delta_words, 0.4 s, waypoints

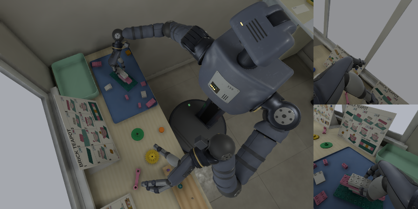R -233 1059 635, 30 90 -31, -70 -1 -71, 15, tips 15 27 124, 15 68 125, 7 45 62, -10 43 56, -22 42 50. L -18 619 31, -84 48 27, 29 -4 96, 96, tips 15 12 123, 21 -106 124, 4 -106 125, -13 -107 122, -28 -104 102. Base. Camera 1160, 0 93 36, 100 0 0

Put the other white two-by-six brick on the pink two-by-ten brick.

R down 3 tipaway 0 close 15t502515496i502485496m500500500r500500500l501500501 L right 1 B500500500
